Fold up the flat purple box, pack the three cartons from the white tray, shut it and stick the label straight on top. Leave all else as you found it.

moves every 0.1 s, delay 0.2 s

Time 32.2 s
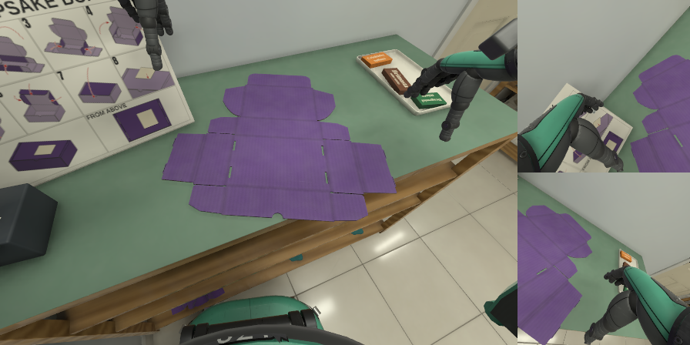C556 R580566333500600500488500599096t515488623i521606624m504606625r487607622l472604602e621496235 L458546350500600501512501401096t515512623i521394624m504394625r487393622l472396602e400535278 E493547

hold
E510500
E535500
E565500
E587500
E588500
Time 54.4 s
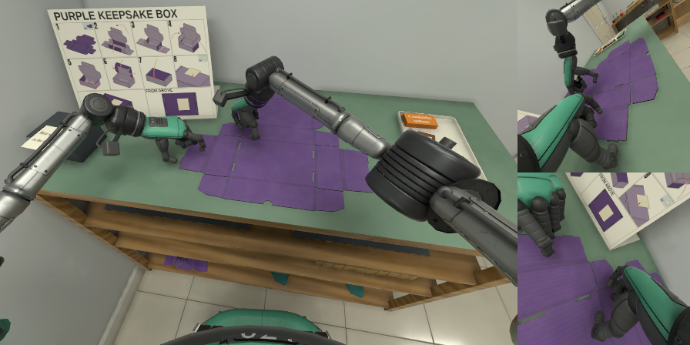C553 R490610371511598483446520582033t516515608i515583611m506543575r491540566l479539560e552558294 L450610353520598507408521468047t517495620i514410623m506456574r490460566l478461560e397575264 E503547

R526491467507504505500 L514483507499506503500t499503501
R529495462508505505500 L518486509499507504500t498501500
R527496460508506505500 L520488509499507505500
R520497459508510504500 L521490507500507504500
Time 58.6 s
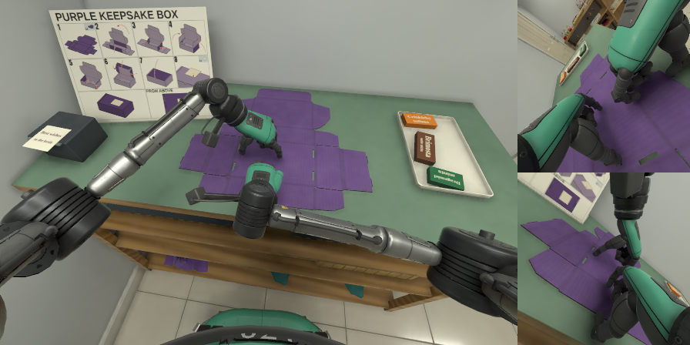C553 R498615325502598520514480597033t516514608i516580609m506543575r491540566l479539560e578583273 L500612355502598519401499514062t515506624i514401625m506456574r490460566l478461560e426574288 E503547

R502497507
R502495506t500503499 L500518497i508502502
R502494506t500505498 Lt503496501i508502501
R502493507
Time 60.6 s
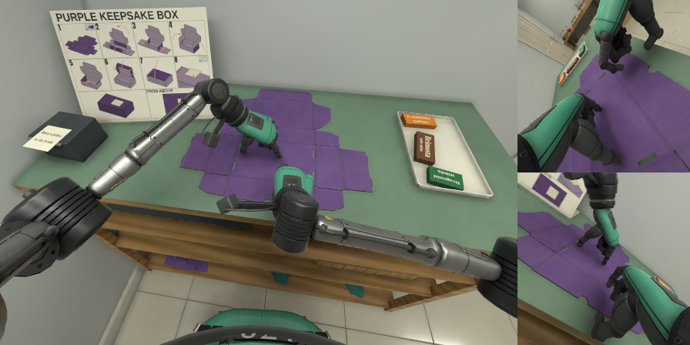C552 R514611319502598521514479597031t515515608i516580609m506543575r491540566l479539560e592580268 L501612355502598519401499515059t512504625i512403626m506456565r490458558l478459553e426574288 E503547

R505505502
Lt504485501i503515502r500499499l500500499
Lt504489501i503513502
Lt504493501i503509502
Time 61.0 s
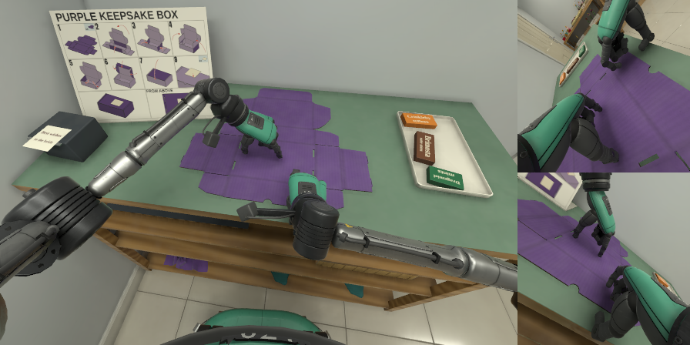C552 R520614319502598521514479597031t515515608i516580609m506543575r491540566l479539560e599578263 L501612355502598519401499515056t512500625i512403626m506455563r490458557l478459552e427574288 E503547

Lt503496501i502506502
R500501504 Lt503498500i502504501m500500501l501500501
R501502505 Lt503500500i502502500m500500502r500501502
R501502505 Lt503496501i502505501l501501502
Lt503498501i502505501
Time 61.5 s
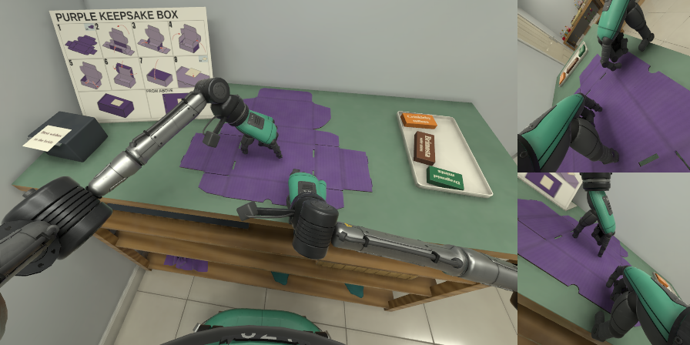C552 R520614319502598521514479597031t515515608i516580609m506543575r491540566l479539560e599578263 L501612355502598519401499515056t512500625i513403626m506455563r490457556l478459551e427574288 E503547

R500501503 Lt503500500i502503501m500501501
Lt503501500i502502501m500501502r500500502l500500501
R498501503 Lt503502500i502501501m500501503r500501503l500500502
R488498504500501500500 Li502500500m500500504r500501503l500501503
R476494506500502500500 Lt503503500m500500504r500501503
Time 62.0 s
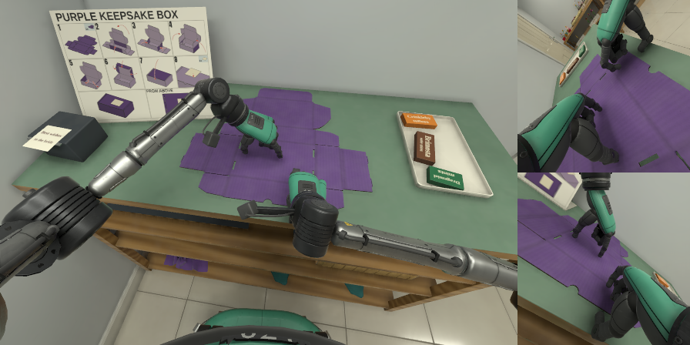C552 R520614319502598521514479597031t515515608i516580609m506543575r491540566l479539560e599577263 L501612355502598519401499515056t512500625i513403626m506456566r490458559l479460553e427574288 E503547

R467495508 Lt503500500i502502500
R463499509 Lt503494501i502506501m500500499r500500499l501499499
R463502509e464507517 Lt503493501i502507501m500500497r500500497l501499498
R467503509e468504515 Li502506501m500500497l501499498
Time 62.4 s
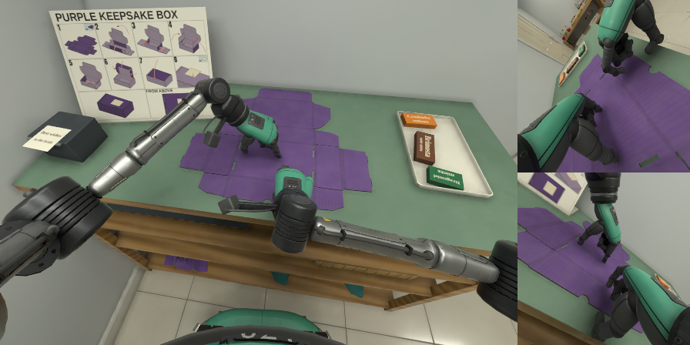C552 R511612320503598521516479596031t515515608i516580609m506543575r491540566l479539560e590581268 L501612355501598519401498514056t512501625i513405626m506456570r490459563l478461556e426574288 E503547

R479507509e480502508 Lt503494501m500500497r500500497l500500498
R492510508 Lm500500497l500500498
R500508510
R503504513 Lm500499498r499499498l500499498
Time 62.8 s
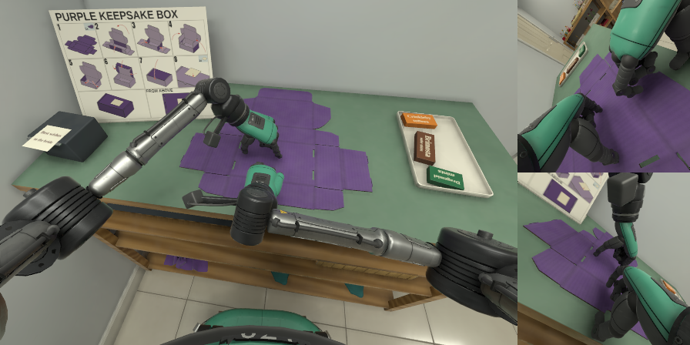C552 R498613323503598521516479596031t515515608i516580609m506543575r491540566l479539560e577584273 L501612355501598519401499515056t512501625i512405626m506456567r490459559l479459554e427574288 E503547

R503502511
hold
R501503505 Li503505501m500500499r500498499
hold
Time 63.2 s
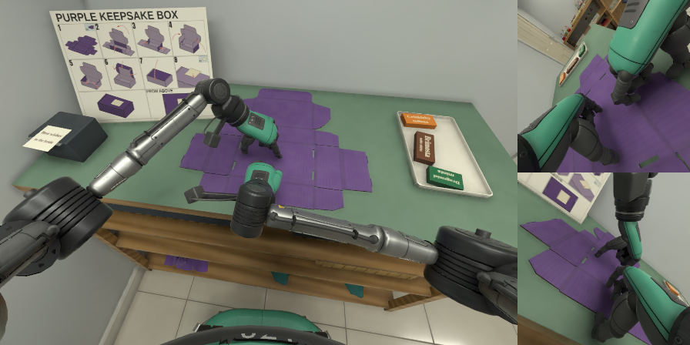C552 R498615326503598521516479597032t515514608i516580609m506543575r491540566l479539560e576583274 L501612355502598520401499515056t511501625i512405626m506455564r490458557l478459551e427574289 E503547

R501503505t501501500
R502503508 L495520499
R502503511 L495522496
R502501511 L495522496
R502499510t501503500
R502497509t501505499
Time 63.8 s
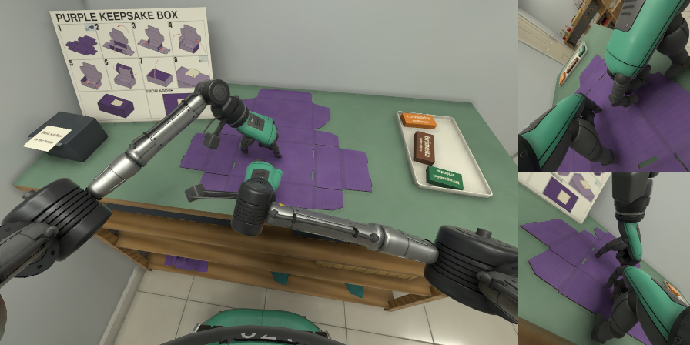C552 R498615327502598520515480597034t515512609i516580609m506543575r491540566l479539560e576583274 L501612355502598520401499514056t509501624i511405626m506455563r490457556l478459551e426575288 E503547

R502495509
R502493509t501507497
R502492510t501508497
R502492511t501509496
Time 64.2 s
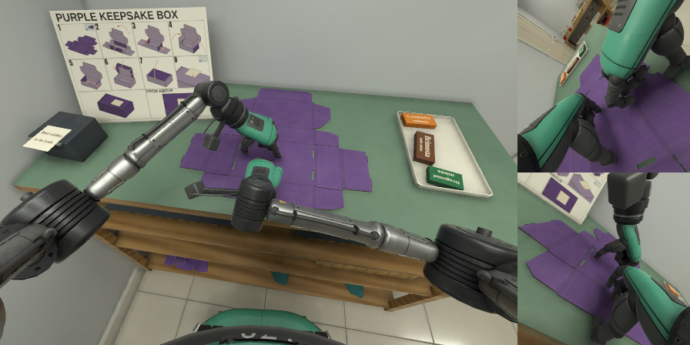C552 R498613327503598520515480597036t516510610i516580609m506543575r491540566l479539560e576583274 L501612355502598521401499513056t508501624i511405626m506455563r490457556l478459551e425575288 E503547

R502492512
R502491514t500510495
R502491514t499511495
R503493514t498511494
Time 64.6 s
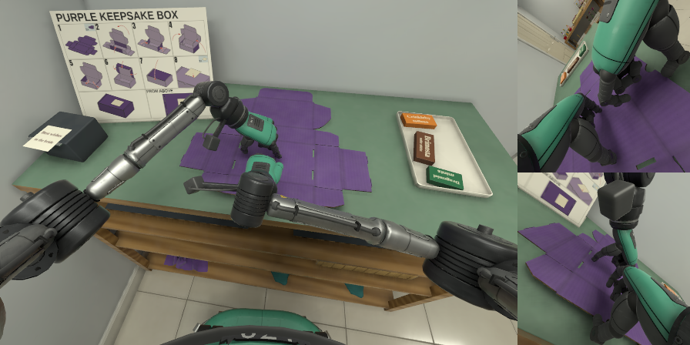C552 R498610328503598520515480597036t517510610i516580609m506543575r491540566l479539560e576582275 L501612355502598521401499513056t507501624i511405626m506455563r490457556l478459551e425575288 E503547

R504495512t498511494
R504496504 L497521499
R506499494t498509495e505499498 L497521501
R514504487t498502499e515500493 L497521501
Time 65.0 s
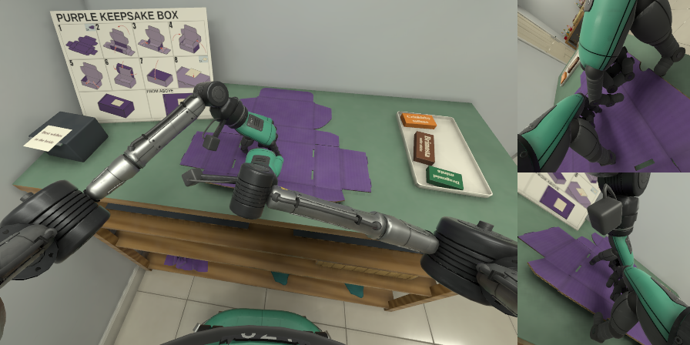C552 R498606329502598520515480597031t517516607i516580609m506543575r491540566l479539560e576581277 L501612355502598521401500513055t506501624i511405626m506455563r490457556l478459551e426575288 E503547

R524507484t500494503e525500487
R532512485t500492504e533499481
R537515489e537495478
R535517494
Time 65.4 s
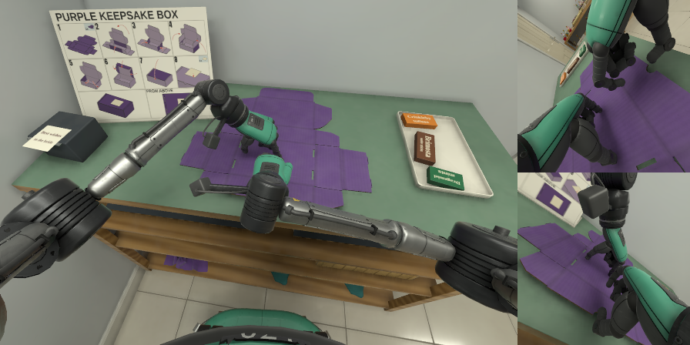C552 R504607324503598521516479596026t515520605i516580609m506543575r491540566l479539560e582581273 L501612355502598520401499514056t508501624i512405626m506455563r490457556l478459551e426575288 E503547

R529516498
R517510500
hold
R500501503
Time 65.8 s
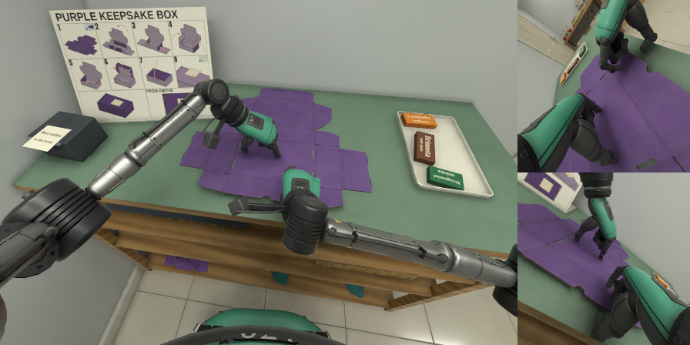C552 R518614320503598521516479596032t515515608i516580609m506543575r491540566l479539560e597579264 L501612355502598520401499514056t508501624i512406626m506455563r490457556l478459551e426575288 E503547

hold
R500501504
R500502510500501500500
R500501518501502500500
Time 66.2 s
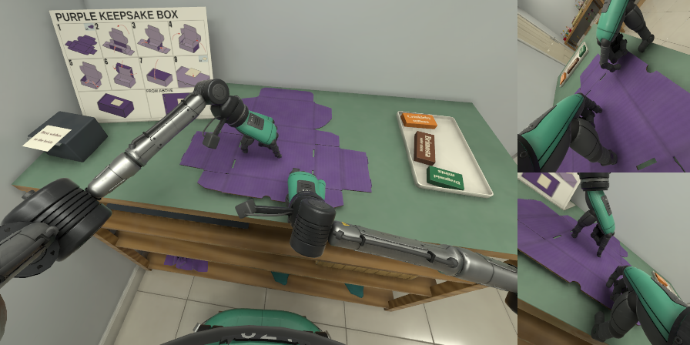C552 R520614319503598521516479596032t515515608i516580609m506543575r491540566l479539560e598578263 L501612355502598520401499514056t508501624i512406626m506455563r490457556l478459551e426575288 E503547

R502495518504502499500
R505488514506501498500
R508481516506500499500
R509477520e506488508
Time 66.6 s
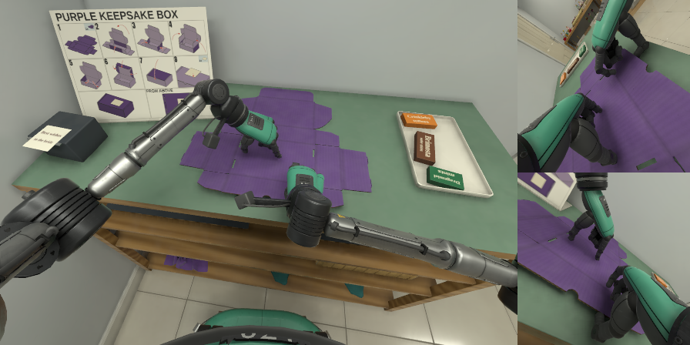C552 R520613324504597524518476596033t515514608i516580609m506543575r491540566l479539560e597579265 L501612355502598520401499514056t508501624i512406626m506455563r490457556l478459551e426575288 E503547

R510479526498500500500e504486512
R512484532494500501500
R512492534493500501500t498503499
R512499534495500501500t497503499
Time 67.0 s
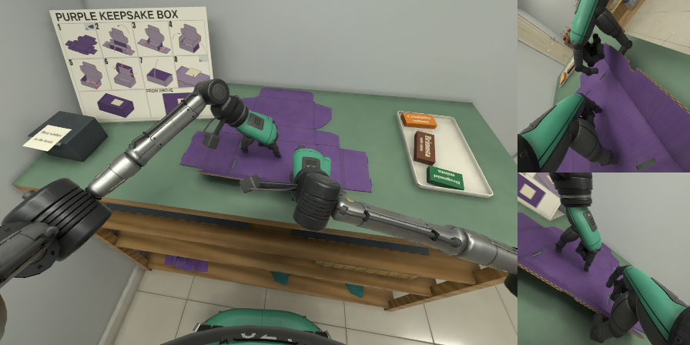C552 R523605331505596528518472594034t517513609i516580609m506543575r491540566l479539560e598575268 L501612355502598520401499514056t508501624i511405626m506455563r490457556l478459551e426575288 E503547

R509504530t497503499
R507508525499500500500t496503499
R505509520
R504509517t497503499
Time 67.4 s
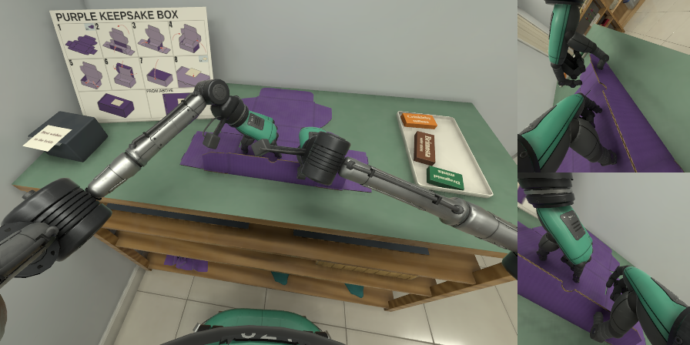C552 R527603343503598521518479596033t517513609i516580609m506543575r491540566l479539560e598572271 L501612355502598520401499514056t508501624i511406626m506455563r490457556l478459551e426575288 E503547

R503507511
hold
hold
R501499489497500500500
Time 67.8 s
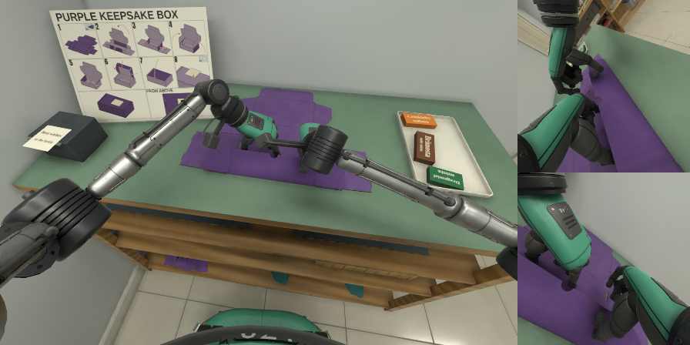C552 R528605348503598520518479596032t514515608i516580609m506543575r491540566l479539560e597572272 L501612355502598520401499514056t508501624i511406626m506455563r490457556l478459551e426575288 E503547

R502495473493500501500t500502500e510496494
R509501464491500502500e517494487
R519510463489500502500t501500500
R531514471490500502500
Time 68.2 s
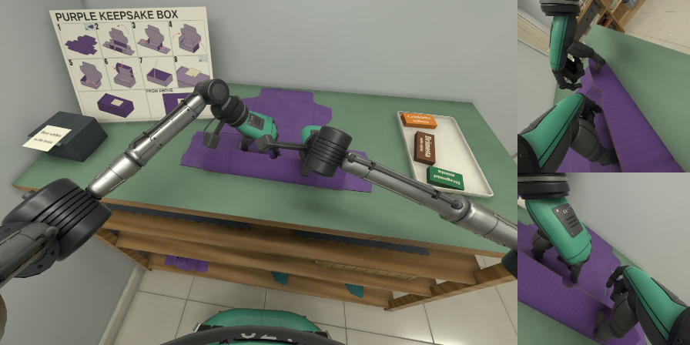C552 R528604342502599516518484597030t514516608i516580609m506543575r491540566l479539560e599571270 L501612355502598520401499514056t508501624i511406626m506455563r490457556l478459551e426575288 E503547

R539513484491500501500t501499501
R538508503494500501500t501498501
R529502519496500500500
R514497531
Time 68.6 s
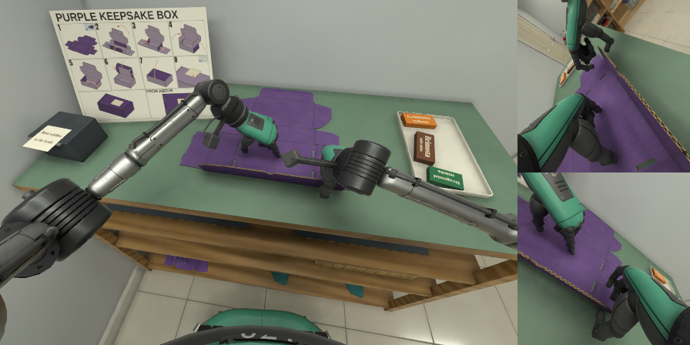C552 R540608329500600504518496598031t515516608i516580609m506543575r491540566l479539560e610567260 L501612355502598520401499514056t508501624i511406626m506455563r490457556l478459551e426575288 E503547

R499494537499500500500
R485494535t500501499e480504526
R475495529e476505528
R468496518t500501499
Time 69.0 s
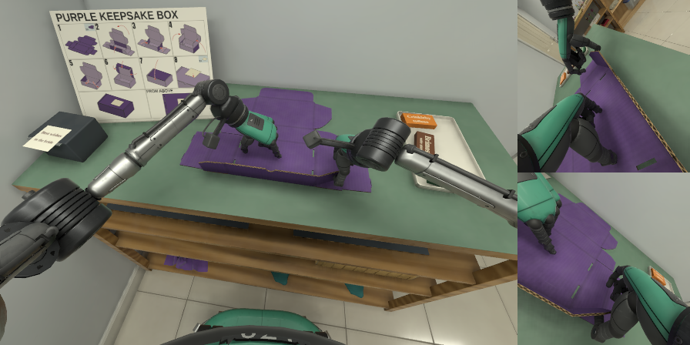C552 R547607339500600500518500598033t516514609i516580609m506543575r491540566l479539560e610565262 L501612355502598520401499514056t508501624i511406626m506455563r490457556l478459551e426575288 E503547

R464498508
R465500498
R468503491
R476507486t502500500
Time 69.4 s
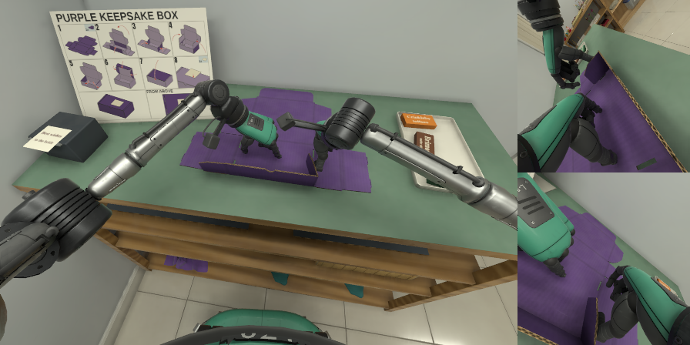C552 R534605346500600500518500598032t514515608i516580609m506543575r491540566l479539560e600568272 L501612355502598520401499514056t508501624i511406626m506455563r490457556l478459551e426575288 E503547

R485510485
R493508491
hold
hold
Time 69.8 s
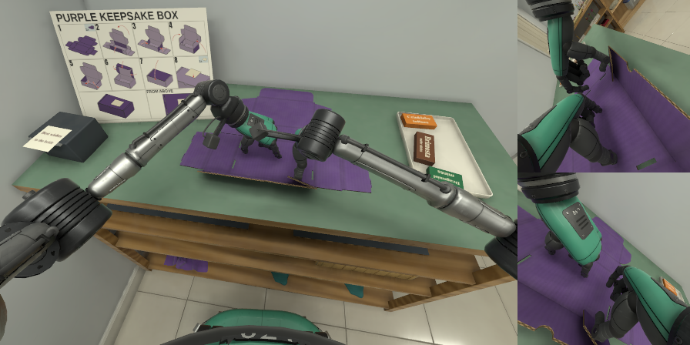C552 R523607340500600500518500598031t516515608i516580609m506543575r491540566l479539560e594572274 L501612355502598520401499514056t508501624i511406626m506455563r490457556l478459551e426575288 E503547

Rt501499501
R500499503
R501486507502498500500
R503472511504495499500e507487506
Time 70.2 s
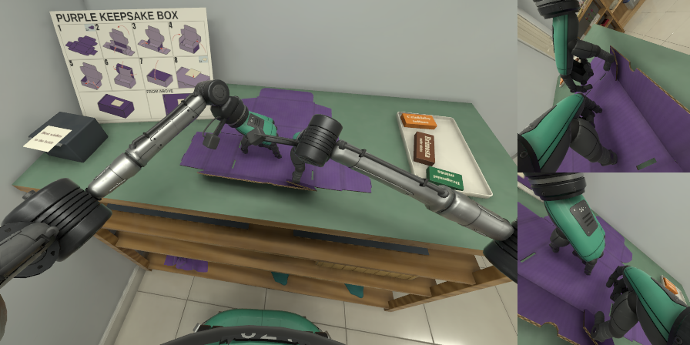C552 R523607339500600500518500598032t516515608i516580609m506543575r491540566l479539560e594572274 L501612355502598520401499514056t508501624i511406626m506455563r490457556l478459551e426575288 E503547

R508463516506491499500e513482505
R514463521506487500500t499500500e518481500
R522476526505481501500e526482489
R530490529505475501500e531482480
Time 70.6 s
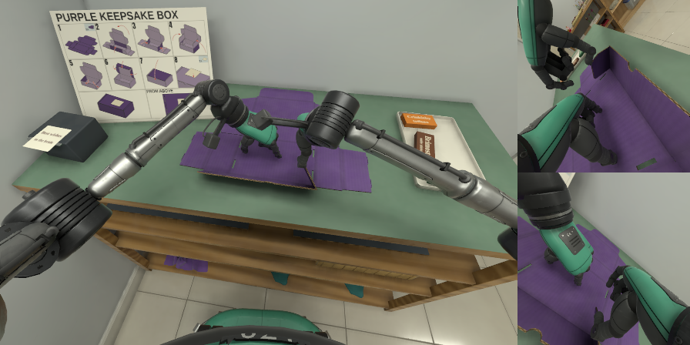C552 R525594344500600507508493599032t517514609i516580609m506543575r491540566l479539560e597567276 L501612355502598520401499514056t508501624i511406626m506455563r490457556l478459551e426575288 E503547

R535497531505473501500
R536500531505472502500
R535503531505472502500
R533507530504472502500
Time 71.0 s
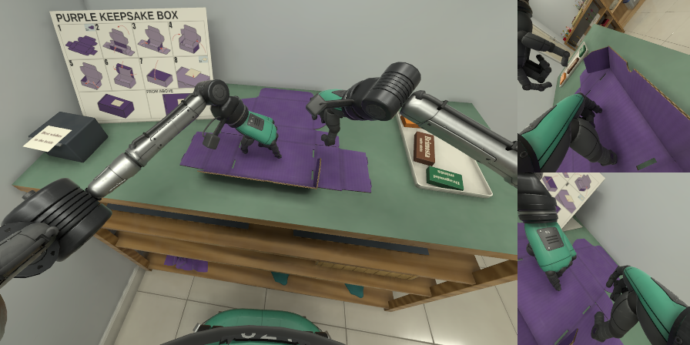C552 R537589355495599513473486595032t516514609i516580609m506543575r491540566l479539560e608560270 L501612355502598520401499514056t508501624i511406626m506455563r490457556l478459551e426575288 E503547

R529515528503473501500
R524523526502473501500
R518531523501473500500
R514536520501474500500
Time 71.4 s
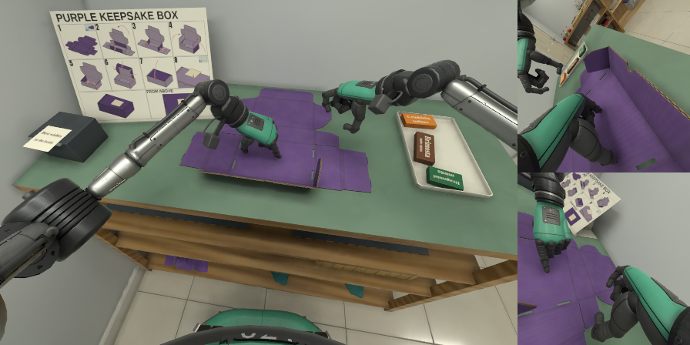C552 R550593366487598514437481575032t516514609i516580609m506543575r491540566l479539560e612556268 L501612355502598520401499514056t508501624i511406626m506455563r490457556l478459551e426575288 E503547

R509540514501481500500
R504541508500490500500
R501533504500496500500
R498523504
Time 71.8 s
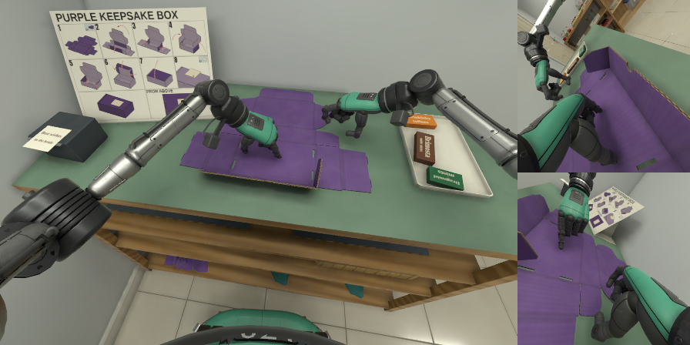C552 R555608372482598510417479551032t516514609i516580609m506543575r491540566l479539560e602561275 L501612355502598520401499514056t508501624i512406626m506455563r490457556l478459551e426575288 E503547

R493512505
R489505505
R491503504
R495503503
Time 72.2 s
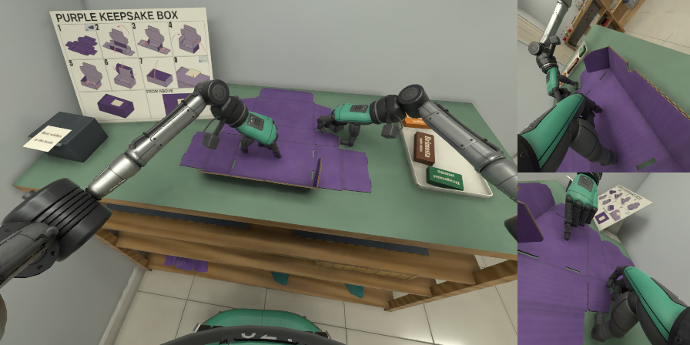C552 R552615373482598510416479549032t515514608i516580609m506543575r491540566l479539560e597565277 L501612355502598520401499514056t508501624i511406626m506455563r490457556l478459551e426575288 E503547

Rt501502499
hold
L497522500
R497502503 L498522500
R498501502t502503499 L499523500
R498498503
R497496503t502503499
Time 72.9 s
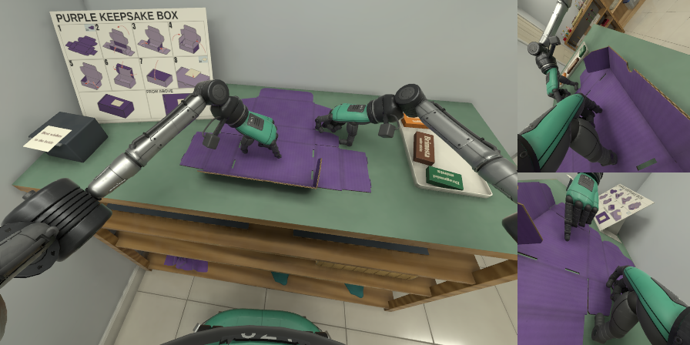C552 R552615373482598510416480549033t515513609i516580609m506543575r491540566l479539560e597565278 L501612355503598520401500515056t508502624i512406626m506455563r490457556l478459551e426575288 E503547

R496494503
R496494503t503504499
R495494503 Lt506492502i503504501
R494493503
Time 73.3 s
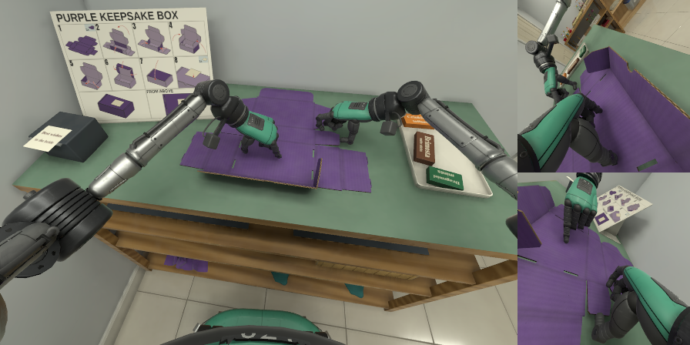C552 R552613373482598510416479549033t515513609i516580609m506543575r491540566l479539560e597564278 L501612355503598520401500515056t509502624i512407627m506455563r490457556l478459551e426575288 E503547

R493492504t503504498
R493492504 Lt506489502i503506501
R492493504 Lt506487502i503508501
R491494504 Lt506486502
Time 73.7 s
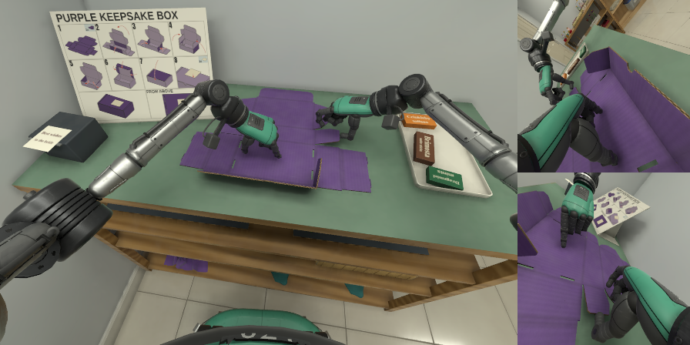C552 R551609373482598510416479549032t515514608i516580609m506543575r491540566l479539560e598563278 L501612355503598520401500515057t509503624i512408627m506455563r490457556l478459551e426575288 E503547

R491495504e502495502 Li504509501
R493497503t502502500
R501502502 L495523500i504508501
R510507501t502500501
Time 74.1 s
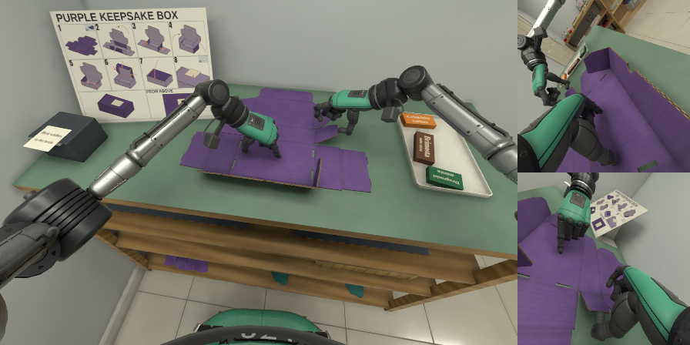C552 R549604374482598511416479549030t516516607i516580609m506543575r491540566l479539560e598561279 L501612355503598520401500515056t509503624i512408627m506455563r490457556l478459551e426575288 E503547

R515514500 L494523500
R514518500t499498501
R509522501t498498501
R503521503
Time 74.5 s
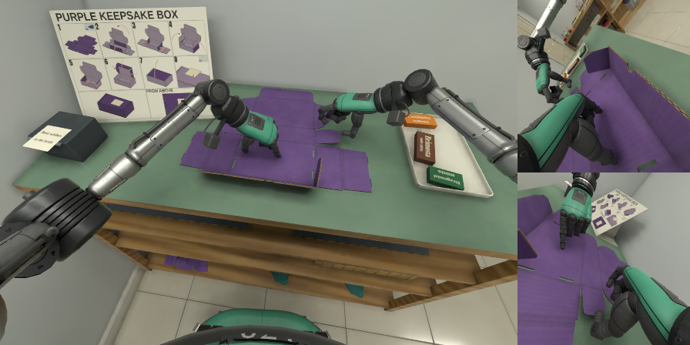C552 R553608373482598510416479549030t518516608i516580609m506543575r491540566l479539560e600561278 L501612355503598520401500515056t508502624i511407627m506455563r490457556l478459551e426575288 E503547

R500515503t499499500
hold
hold
hold
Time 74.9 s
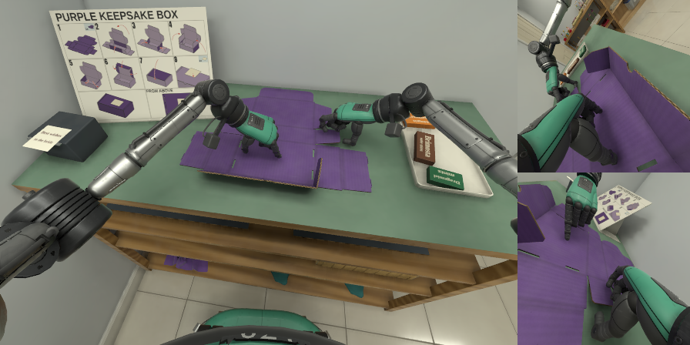C552 R555614372482598510416479550032t516515608i516580609m506543575r491540566l479539560e598564277 L501612355503598520401500515056t508502624i511407627m506455563r490457556l478459551e426575288 E503547

R492502503500500500500
R485501503501500501500
R484495503502500504500
R488487504503500506500
R489482504502500505500
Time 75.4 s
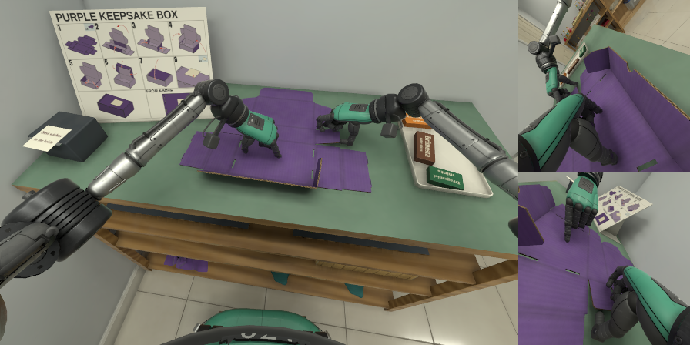C552 R551614372481598511416478549032t516515608i516580609m506543575r491540566l479539560e598564277 L501612355503598520401500514056t508502624i511407627m506455563r490457556l478459551e426575288 E503547

R485479505501500504500
R479479507500500501500
R473483508499500499500
R469489509499499498500e490492513
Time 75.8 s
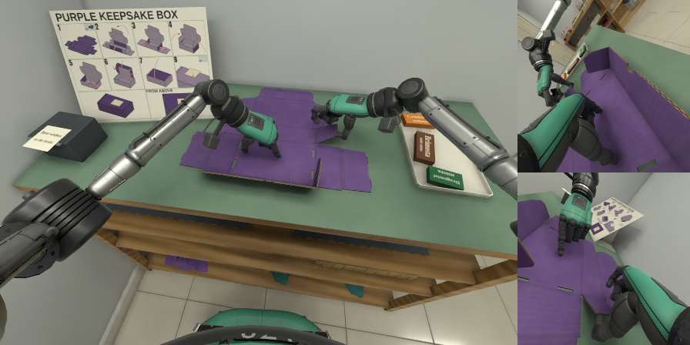C552 R546606373474595515418470548032t516514608i516580609m506543575r491540566l479539560e598565277 L501612355503598520401500515056t508502624i511407627m506455563r490457556l478459551e426575288 E503547

R467497509
R468506509
R470514509
R477520507t500501500
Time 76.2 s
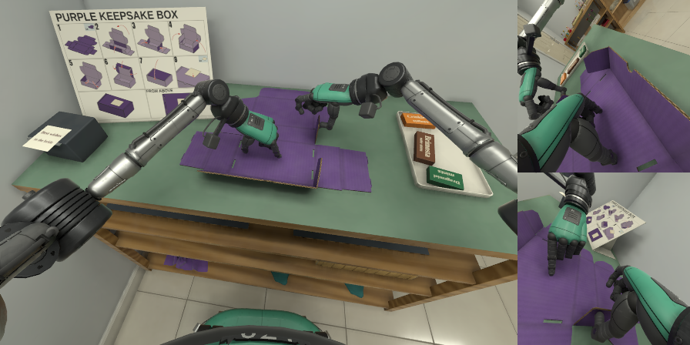C552 R533600376476596514417472548032t516514608i516580609m506543575r491540566l479539560e594562282 L501612355503598520401500515056t508502624i511407627m506455563r490457556l478459551e426575288 E503547

R483522506
R488523505
R491521505
R495514504
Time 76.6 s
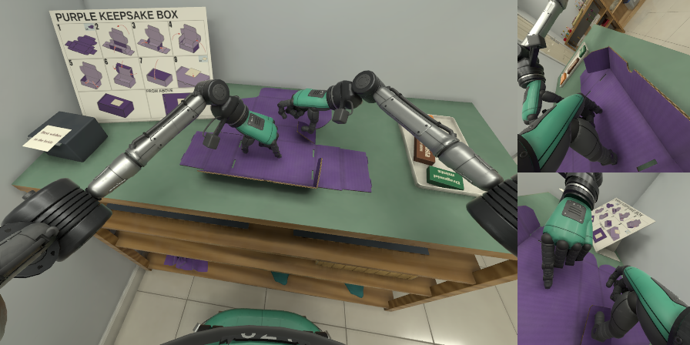C552 R523607378476596514417472548032t516515608i516580609m506543575r491540566l479539560e587564285 L501612355503598520401500514056t508502624i511407627m506455563r490457556l478459551e426575288 E503547

hold
hold
R506491501499500499500
R512479500498500497500 L495522500
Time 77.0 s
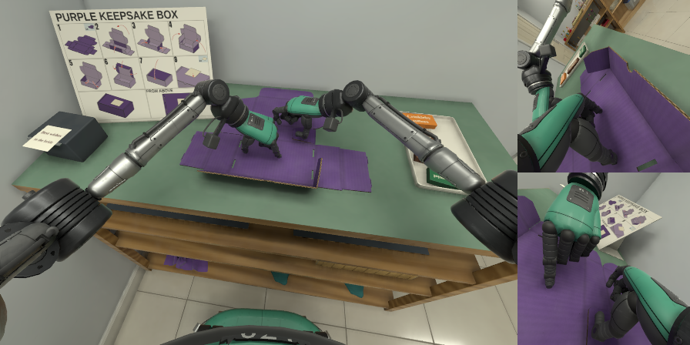C552 R520612378476596514417472548031t515515608i516580609m506543575r491540566l479539560e584566285 L501612355503598520401500515056t508502624i511407627m506455563r490457556l478459551e426575288 E503547

R521471501500496494500t501499500
R527471501501491492500t500499500e513478504
R531474502503486489500
R533479502504483487500
